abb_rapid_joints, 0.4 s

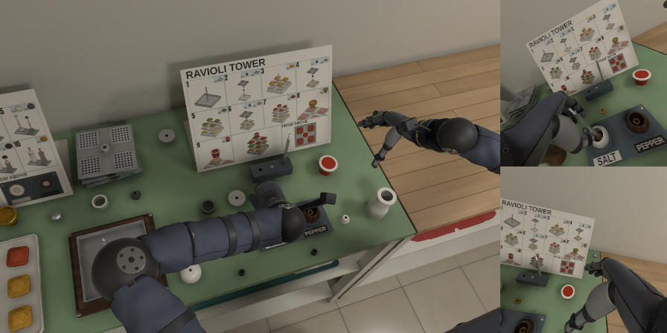R joints 102 70 -96 115 71 -56 75, 560 -261 222, 11 41 -91, 97 -26 0, 96, tips 15 -12 123, 21 106 124, 4 106 125, -13 107 122, -28 104 102. L joints 103 23 -112 114 51 -66 112, 514 -6 122, 3 -21 -98, -100 -5 -2, 19, tips 15 -23 124, 16 -71 126, 7 -44 72, -10 -40 65, -21 -39 57. Torso joints 708. Base. Camera 158 266 1015, 46 -24 -85, -35 -93 7
T_ROB_R: MoveAbsJ [102.4,70.1,-96.4,114.5,71.1,-56.1,75.0], vmax, fine, tool0;
T_ROB_R: g_MoveTo 96.0;
T_ROB_R: Set_thumb [15.0,-12.1,123.1];
T_ROB_R: Set_index [21.1,105.7,124.2];
T_ROB_R: Set_middle [4.0,106.4,125.3];
T_ROB_R: Set_ring [-12.5,106.8,121.6];
T_ROB_R: Set_little [-28.2,104.4,102.2];
T_ROB_L: MoveAbsJ [103.0,22.8,-111.9,114.5,51.3,-65.9,112.0], vmax, fine, tool0;
T_ROB_L: g_MoveTo 19.1;
T_ROB_L: Set_thumb [14.9,-23.3,124.4];
T_ROB_L: Set_index [15.6,-70.9,125.9];
T_ROB_L: Set_middle [6.6,-43.8,72.5];
T_ROB_L: Set_ring [-10.1,-40.1,64.6];
T_ROB_L: Set_little [-21.3,-38.6,57.3];
Set_torso [708.1];
Set_base [0.0,0.0,0.0];

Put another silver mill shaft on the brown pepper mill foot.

T_ROB_R: MoveAbsJ [102.4,70.1,-96.4,114.6,71.0,-56.1,75.1], vmax, fine, tool0;
T_ROB_R: Set_thumb [14.9,-12.0,123.1];
T_ROB_R: Set_index [21.1,105.6,124.3];
T_ROB_R: Set_middle [3.9,106.3,125.3];
T_ROB_R: Set_ring [-12.6,106.7,121.6];
T_ROB_R: Set_little [-28.2,104.3,102.2];
T_ROB_L: MoveAbsJ [104.1,25.3,-111.6,116.1,52.2,-65.8,110.7], vmax, fine, tool0;
T_ROB_L: g_MoveTo 19.4;
T_ROB_L: Set_thumb [15.0,-23.6,124.4];
T_ROB_L: Set_middle [6.6,-43.8,74.5];
T_ROB_L: Set_ring [-10.2,-40.0,65.9];
T_ROB_L: Set_little [-21.3,-38.6,59.3];
